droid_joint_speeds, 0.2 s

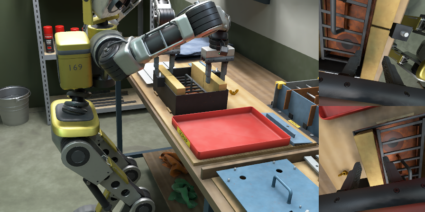R joints 128 31 -122 102 -60 75 147, 429 -135 115, 0 0 -100, -100 -2 0, 48. L joints 130 11 -106 119 -56 68 6, 270 -9 115, 0 0 -100, -100 -1 0, 48. Torso joints 334. Base. Camera -150 -1295 601, 27 86 -43, 96 -29 2

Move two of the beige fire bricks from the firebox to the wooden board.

[-0.02, 0.00, -0.01, 0.01, -0.01, -0.02, 0.01, 0.57, -0.02, 0.00, -0.02, 0.01, -0.03, -0.02, 0.01, 0.57, 0.000, 0.000, 0.000, 0.00]
